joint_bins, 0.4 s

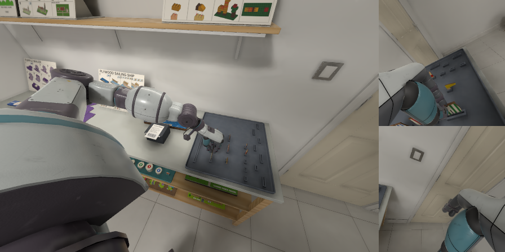R joints 109 56 -51 119 -108 102 -127, 648 -246 496, 0 0 -100, 100 0 0, 119, tips 21 -14 152, 30 130 154, 6 130 155. L joints 75 80 -76 126 71 -32 0, 538 271 72, 5 -8 -100, -68 73 -9, 0, tips 22 -48 153, 25 -67 155, 9 -54 83. Torso joints 474. Base. Head 48 44. Camera 175 61 639, 49 53 -69, 74 -68 0

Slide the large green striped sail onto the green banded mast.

128 128 128 128 128 128 128 255 128 128 128 128 128 128 128 128 128 136 150 140 129 176 118 92 0 128 128 128 128 128 128 128 127 127 128 128 128 128 128 128
